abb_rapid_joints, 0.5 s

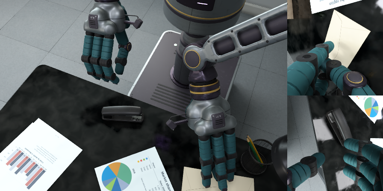R joints 39 53 25 138 21 -38 -46, 555 -155 129, 44 22 -87, 89 -17 41, 43, tips 0 -39 232, 37 33 234, 0 32 234, -37 32 234. L joints 26 73 24 112 41 -73 -37, 713 268 57, 52 43 -74, -58 -45 -67, 0, tips 0 -25 229, 37 -15 249, 0 -47 253, -37 -15 249. Torso joints 224. Camera 1065 190 900, -50 -22 -84, -41 91 0
T_ROB_R: MoveAbsJ [39.4,53.2,25.5,138.2,20.8,-37.7,-45.7], vmax, fine, tool0;
T_ROB_R: g_MoveTo 42.7;
T_ROB_R: Set_thumb [0.0,-38.7,231.7];
T_ROB_R: Set_index [36.8,32.5,234.4];
T_ROB_R: Set_middle [0.0,32.3,234.4];
T_ROB_R: Set_ring [-36.8,32.3,234.4];
T_ROB_L: MoveAbsJ [25.9,73.0,23.9,112.1,41.0,-73.4,-37.0], vmax, fine, tool0;
T_ROB_L: g_MoveTo 0.0;
T_ROB_L: Set_thumb [0.0,-24.9,229.0];
T_ROB_L: Set_index [36.8,-14.7,248.9];
T_ROB_L: Set_middle [0.0,-47.4,252.7];
T_ROB_L: Set_ring [-36.8,-14.7,248.9];
Set_torso [223.8];

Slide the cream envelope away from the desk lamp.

T_ROB_R: MoveAbsJ [40.3,53.9,25.6,138.3,19.2,-37.8,-45.7], vmax, fine, tool0;
T_ROB_R: g_MoveTo 40.9;
T_ROB_R: Set_thumb [0.0,-35.5,231.5];
T_ROB_R: Set_index [36.9,32.7,234.4];
T_ROB_R: Set_middle [0.0,32.9,234.4];
T_ROB_R: Set_ring [-36.9,32.9,234.4];
T_ROB_L: MoveAbsJ [25.9,73.0,23.8,112.0,41.1,-73.2,-37.0], vmax, fine, tool0;
T_ROB_L: Set_thumb [0.0,-53.0,205.9];
T_ROB_L: Set_middle [0.0,-30.4,251.7];
